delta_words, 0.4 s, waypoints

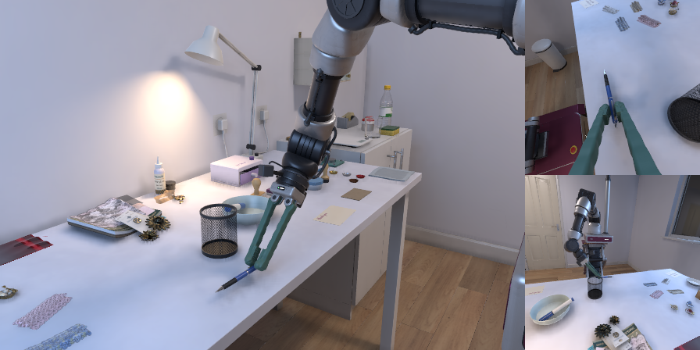R -12 405 766, -42 78 -46, -74 0 67, 8. Camera 444, 0 29 96, 100 0 0

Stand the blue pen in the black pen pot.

R left 10 up 85 away 19 tipaway 25 ccw 10 tipright 4 close 3
